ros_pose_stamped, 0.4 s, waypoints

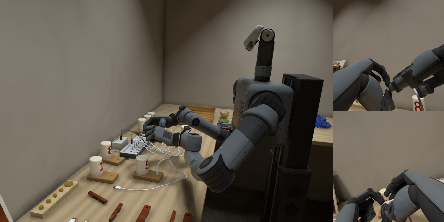R 528 -18 198, 35 83 -44, 94 -31 16, 17, tips 17 33 122, 25 66 124, 6 66 123, -13 40 66. L 540 4 181, 80 -38 -47, -60 -41 -69, 0, tips 17 -34 107, 25 -56 109, 6 -45 64, -14 -43 56. Base. Camera 357 1090 607, 8 -96 -26, -100 -9 3
right_pose: {position: {x: 0.5277, y: -0.0185, z: 0.1979}, orientation: {x: -0.662, y: -0.531, z: -0.465, w: 0.252}}
right_gripper: {position: 0.0166}
right_thumb: {thumb_x: 0.0174, thumb_y: 0.0327, thumb_z: 0.1218}
right_index: {index_x: 0.0252, index_y: 0.0658, index_z: 0.1237}
right_middle: {middle_x: 0.0056, middle_y: 0.0658, middle_z: 0.1234}
right_ring: {ring_x: -0.0131, ring_y: 0.0404, ring_z: 0.0658}
left_pose: {position: {x: 0.5402, y: 0.0045, z: 0.1810}, orientation: {x: -0.672, y: 0.530, z: -0.504, w: 0.115}}
left_gripper: {position: 0.0004}
left_thumb: {thumb_x: 0.0172, thumb_y: -0.0335, thumb_z: 0.1071}
left_index: {index_x: 0.0247, index_y: -0.0560, index_z: 0.1091}
left_middle: {middle_x: 0.0056, middle_y: -0.0447, middle_z: 0.0635}
left_ring: {ring_x: -0.0136, ring_y: -0.0432, ring_z: 0.0561}
base: {forward: 0.0000, left: 0.0000, turn_left: 0.000}

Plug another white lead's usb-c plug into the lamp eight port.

right_pose: {position: {x: 0.5304, y: -0.0110, z: 0.1955}, orientation: {x: -0.708, y: -0.484, z: -0.436, w: 0.275}}
right_gripper: {position: 0.0165}
right_thumb: {thumb_x: 0.0169, thumb_y: 0.0319, thumb_z: 0.1236}
right_index: {index_x: 0.0253, index_y: 0.0630, index_z: 0.1243}
right_middle: {middle_x: 0.0056, middle_y: 0.0628, middle_z: 0.1248}
right_ring: {ring_x: -0.0132, ring_y: 0.0403, ring_z: 0.0672}
left_pose: {position: {x: 0.5403, y: 0.0042, z: 0.1806}, orientation: {x: -0.673, y: 0.531, z: -0.502, w: 0.115}}
left_gripper: {position: 0.0000}
left_thumb: {thumb_x: 0.0194, thumb_y: -0.0435, thumb_z: 0.1023}
left_index: {index_x: 0.0238, index_y: -0.0461, index_z: 0.1031}
left_middle: {middle_x: 0.0056, middle_y: -0.0447, middle_z: 0.0634}
left_ring: {ring_x: -0.0134, ring_y: -0.0427, ring_z: 0.0564}
